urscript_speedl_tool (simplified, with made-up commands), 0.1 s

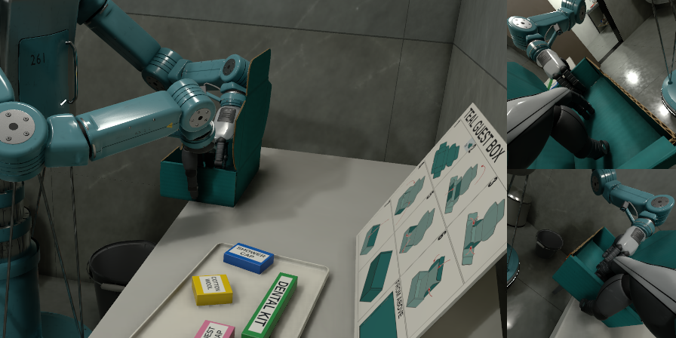R -80 433 1058, 1 100 1, 22 -1 98, 22, tips 15 32 123, 21 69 125, 4 70 125. L -44 440 1195, 1 100 0, 17 0 98, 56, tips 16 -12 124, 21 -84 125, 4 -82 125. Camera 456, 2 34 94, 100 -7 0

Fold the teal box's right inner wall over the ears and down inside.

right: speedl(in_tool([0.000, 0.000, 0.000, -0.32, 0.04, 0.00]), a=5)
right: rq_move(255)
right: set_thumb([0.000, 0.000, 0.000])
right: set_index([-0.003, -0.014, -0.005])
right: set_middle([0.000, 0.000, 0.000])
left: speedl(in_tool([0.000, 0.000, 0.000, 0.00, 0.00, 0.00]), a=5)
left: rq_move(108)
left: set_thumb([0.000, 0.000, 0.000])
left: set_index([0.000, 0.000, 0.000])
left: set_middle([0.000, 0.000, 0.000])
